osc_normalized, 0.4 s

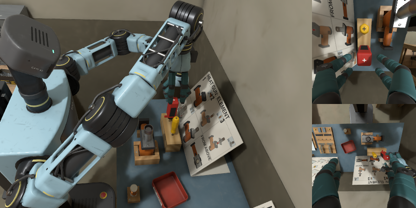R 447 49 477, 0 0 -100, 0 100 0, 112, tips 19 -66 131, 19 66 131, -19 66 131, -19 -66 131. L 519 217 253, 0 -1 -100, -100 -1 0, 55, tips 19 35 131, 19 -35 131, -19 -35 131, -19 35 131. Base. Camera 291 -455 946, 14 66 -73, 99 -12 9

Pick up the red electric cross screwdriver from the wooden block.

[0.000, 0.000, 0.000, 0.000, 0.000, 0.000, -1.00, 0.000, 0.000, 0.000, 0.000, 0.000, 0.000, 0.000, 0.000, 0.000, 0.000, 0.000, 0.000, -0.001, -0.002, -0.301, 0.009, 0.011, 0.000, 0.01, 0.000, 0.015, 0.004, 0.000, -0.023, 0.001, 0.000, -0.023, 0.001, 0.000, 0.023, 0.001, 0.000, 0.000, 0.000]
